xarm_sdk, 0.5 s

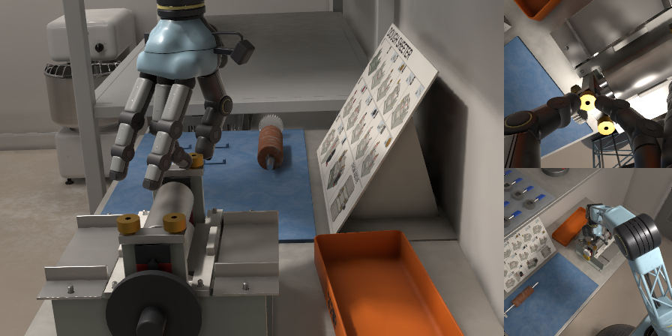R 697 -186 195, 1 1 -100, -51 -86 -1, 16, tips 0 -21 175, 30 108 171, 0 18 178, -30 106 171. Camera 892 -1083 503, -12 93 -35, 99 12 -4
arm.set_servo_cartesian([696.7, -185.7, 194.8, -179.4, -0.2, -30.6])
arm.set_gripper_position(90)
arm.move_thumb(0.0, -21.2, 174.8)
arm.move_index(30.3, 107.6, 170.6)
arm.move_middle(0.0, 18.3, 177.6)
arm.move_ring(-30.3, 106.1, 170.6)

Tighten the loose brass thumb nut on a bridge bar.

arm.set_servo_cartesian([696.4, -184.3, 193.7, -179.4, 0.2, -66.1])
arm.set_gripper_position(8)
arm.move_thumb(0.0, 4.9, 163.4)
arm.move_index(30.3, 107.8, 170.7)
arm.move_middle(0.0, -22.1, 155.0)
arm.move_ring(-30.3, 98.8, 174.5)
